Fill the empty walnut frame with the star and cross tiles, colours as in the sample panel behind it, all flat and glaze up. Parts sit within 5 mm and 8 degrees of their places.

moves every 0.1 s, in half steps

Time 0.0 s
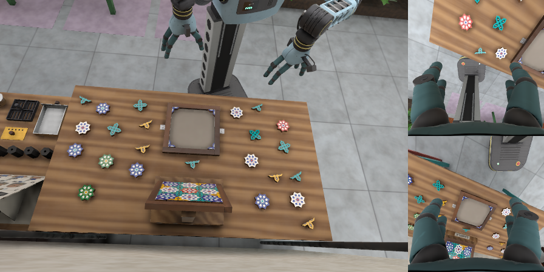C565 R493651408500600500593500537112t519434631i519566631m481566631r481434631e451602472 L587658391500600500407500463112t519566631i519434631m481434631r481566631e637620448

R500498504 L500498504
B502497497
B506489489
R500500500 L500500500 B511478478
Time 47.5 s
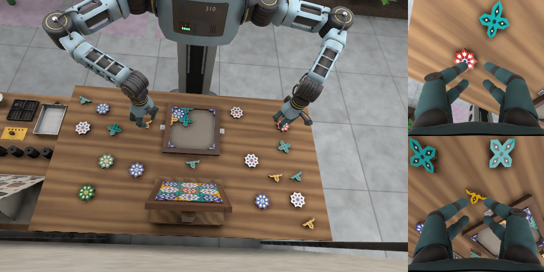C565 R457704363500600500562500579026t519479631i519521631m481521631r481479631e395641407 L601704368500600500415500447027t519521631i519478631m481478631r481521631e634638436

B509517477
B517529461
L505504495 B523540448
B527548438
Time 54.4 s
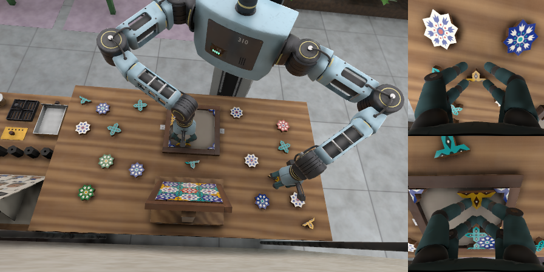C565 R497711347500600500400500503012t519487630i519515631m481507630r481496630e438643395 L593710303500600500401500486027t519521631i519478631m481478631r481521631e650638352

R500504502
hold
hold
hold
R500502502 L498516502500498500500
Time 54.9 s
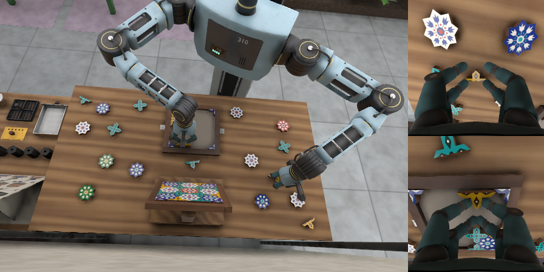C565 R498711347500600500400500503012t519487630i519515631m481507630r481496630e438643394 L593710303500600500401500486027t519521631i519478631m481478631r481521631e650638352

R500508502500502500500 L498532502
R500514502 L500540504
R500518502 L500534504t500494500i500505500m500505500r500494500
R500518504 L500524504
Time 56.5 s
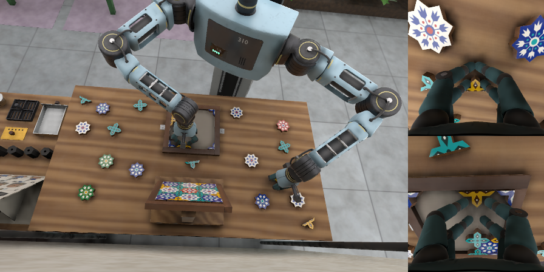C565 R498714347500600500400500504028t519479631i519523631m481516631r481484631e439645394 L593718304500600501401500486000t519505632i519492632m481483631r481515632e649640350

R471454511500524500500i500498500 L498498502t500488494i500516491m500517493r500482492
R442462521500548500500 L498484502
R415478530500572500500 L496470504
R388490539500596500500 L489456513t500490495
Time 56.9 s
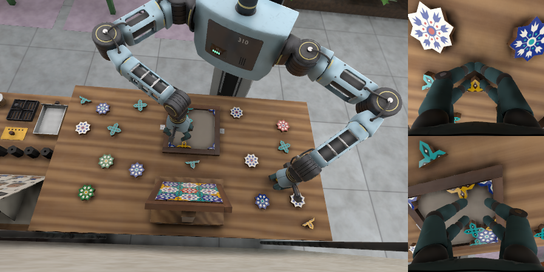C565 R489707350500600500404500529027t519478631i519522631m481521631r481479631e433642401 L593717303500600500401500486000t519503631i519492631m481485631r481513631e650639350

R372496545502612500500e439488600 L475452527
R363500548502620500500 L451456548500504500500t500493496i500512494m500512495r500488495
R359500549502624500500 L425464569t500498499i500503499m500504499r500495499
R359500549502624500500 L402478590500506500500t500499499e472504463
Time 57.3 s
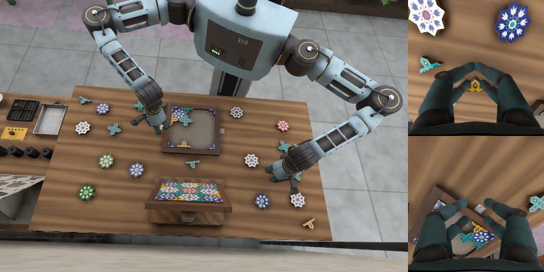C565 R466707357501600500445501584027t519478631i519521631m481521631r481479631e423640420 L586709310500600500401500487000t519504631i519492631m481484631r481513631e650639350

R357500549502624502500 L387490606500508500500i500503498
R357502549502624502500 L380498613500508500500i500503498
R357502549502624502500 L379500617502508500500
R358500547500624502500 L377498617502508500500r500495498
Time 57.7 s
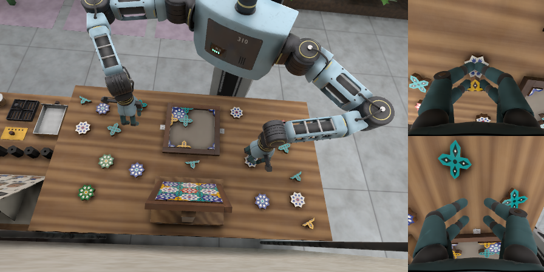C565 R442707366501600500517500598027t519478631i519521631m481521631r481479631e419639438 L565708329500600499400500491000t519504631i519491631m481484631r481514631e640642340

R358500547500624502500 L377498617502508502500e378534420
R359500549502624502500 L377500617500508502500e356532424
R359500549502624502500 L379500617500508502500e340534438
R359500549502624502500 L379500617500508502500
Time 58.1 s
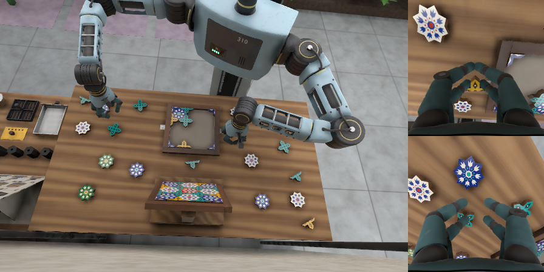C565 R417707374501600500580499560027t519478631i519521631m481521631r481479631e419639449 L544708349501600499400501496000t519504631i519491631m481484631r481514631e616648326

R362500546500622502500 L380498615502508502500
R370500543500614502500 L388500608502508502500
R384502540500602502500 L399502598502506502500
R407502533500584502500 L419504580
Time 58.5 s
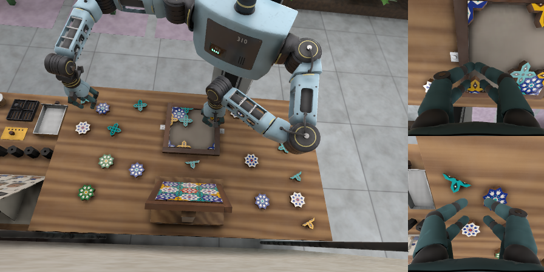C565 R393708381501600500600499493027t519478631i519521631m481521631r481479631e420639452 L523708368501600500400501501000t519504631i519491631m481484631r481514631e586654324

R430504524500564502500 L439506561500504502500
R457506515500542502500 L460508539
R477508507500524502500 L478510523
R490510503 L491512509
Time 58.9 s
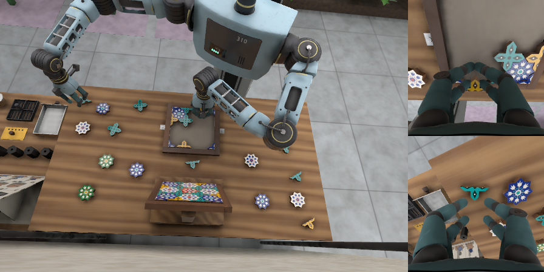C565 R383709385501600500593499463027t519478631i519521631m481521631r481479631e419639451 L514709376501600499400501502000t519504631i519491631m481484631r481514631e573656328

R498508502500504502500 L498510504
R500506502 L500508502
R502504502
L502502500
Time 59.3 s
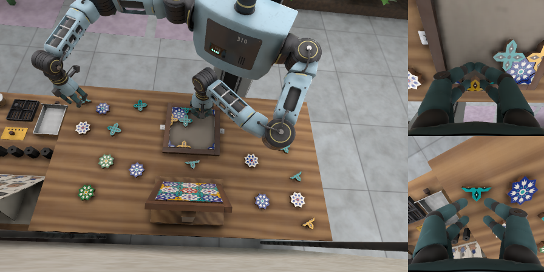C565 R382711385501600500592499461027t519478631i519521631m481521631r481479631e419640450 L514711377500600500400500502000t519504631i519491631m481484631r481514631e573657328

hold
hold
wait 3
R504496500 L504500500
R506496499
